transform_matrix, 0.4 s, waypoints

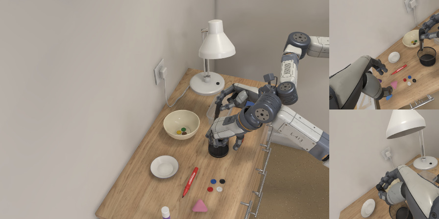R 504 211 1126, 65 62 -44, 70 -71 4, 9, tips 14 34 124, 24 59 125, 6 58 125, -10 42 56, -22 42 51. L 429 399 1154, -1 0 -100, -100 1 1, 41, tips 15 -19 124, 24 -74 125, 6 -75 125, -10 -40 66, -21 -40 59. Camera 251 1046 1942, 36 -63 -69, -90 -42 -10
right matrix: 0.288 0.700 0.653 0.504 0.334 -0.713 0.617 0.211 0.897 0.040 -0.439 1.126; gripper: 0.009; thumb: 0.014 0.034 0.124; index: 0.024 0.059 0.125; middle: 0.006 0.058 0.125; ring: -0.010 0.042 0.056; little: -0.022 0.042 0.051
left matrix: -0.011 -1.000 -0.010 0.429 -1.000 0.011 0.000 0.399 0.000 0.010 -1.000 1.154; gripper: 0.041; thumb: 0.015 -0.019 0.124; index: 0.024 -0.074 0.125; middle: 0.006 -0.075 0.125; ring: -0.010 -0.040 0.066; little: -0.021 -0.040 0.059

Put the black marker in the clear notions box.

right matrix: 0.352 0.767 0.537 0.498 0.666 -0.608 0.432 0.178 0.658 0.206 -0.725 1.120; gripper: 0.000; thumb: 0.018 0.049 0.119; index: 0.022 0.050 0.122; middle: 0.006 0.051 0.122; ring: -0.011 0.042 0.056; little: -0.021 0.041 0.052
left matrix: -0.020 -1.000 0.001 0.519 -1.000 0.020 0.000 0.392 0.000 -0.001 -1.000 1.029; gripper: 0.040; thumb: 0.015 -0.020 0.124
